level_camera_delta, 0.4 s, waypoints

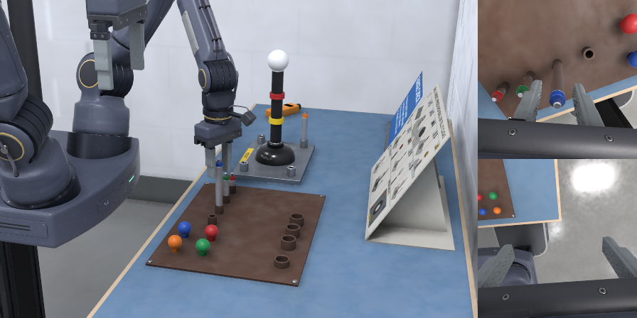R -175 254 987, 0 100 0, -24 0 -97, 110. L -43 603 1437, 1 100 0, -68 0 -73, 38. Base. Camera 1482, 0 37 93, 100 -1 0

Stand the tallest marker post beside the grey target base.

R500500500 L501499499500500500469 B500500500
